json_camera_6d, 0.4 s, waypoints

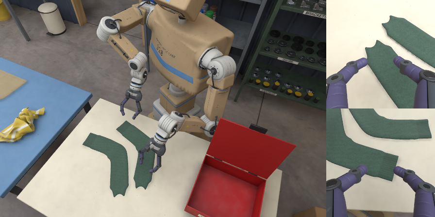R -185 35 1132, -27 93 26, -91 -33 24, 46, tips 0 -32 146, 0 31 147. L -77 265 966, -42 85 33, -76 -53 38, 45, tips 0 31 146, 0 -31 147. Base. Camera 1025, 1 -60 -80
{"right": {"position": [-0.185, 0.035, 1.132], "rotation": [-0.305, 0.170, -0.937, -0.914, -0.328, 0.238], "gripper": 0.046, "thumb": [0.000, -0.032, 0.146], "index": [0.000, 0.031, 0.147]}, "left": {"position": [-0.077, 0.265, 0.966], "rotation": [-0.499, 0.092, -0.861, -0.759, -0.527, 0.383], "gripper": 0.045, "thumb": [0.000, 0.031, 0.146], "index": [0.000, -0.031, 0.147]}, "base": [0.000, 0.000, 0.000]}

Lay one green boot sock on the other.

{"right": {"position": [-0.204, 0.105, 1.177], "rotation": [-0.300, 0.161, -0.940, -0.914, -0.331, 0.235], "gripper": 0.047, "thumb": [0.000, -0.032, 0.145], "index": [0.000, 0.031, 0.147]}, "left": {"position": [-0.096, 0.324, 1.016], "rotation": [-0.559, 0.272, -0.783, -0.772, -0.515, 0.372], "gripper": 0.045, "thumb": [0.000, 0.032, 0.146], "index": [0.000, -0.031, 0.147]}, "base": [0.000, 0.000, 0.000]}
